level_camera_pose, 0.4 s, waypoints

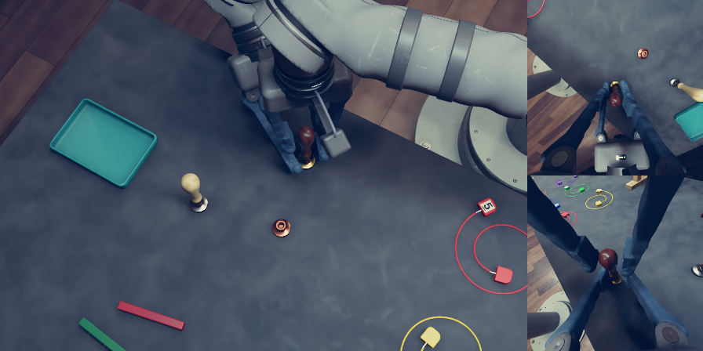R -1 926 418, 33 64 -69, -91 0 -43, 23. L 0 863 419, 0 100 0, -99 0 -17, 32. Camera 945, -6 92 39, 100 6 0
R500731355533564431409500457023 L500716355500600500401500483032

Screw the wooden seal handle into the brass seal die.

R500732355532564431409500458022 L500716355500600500401500483000
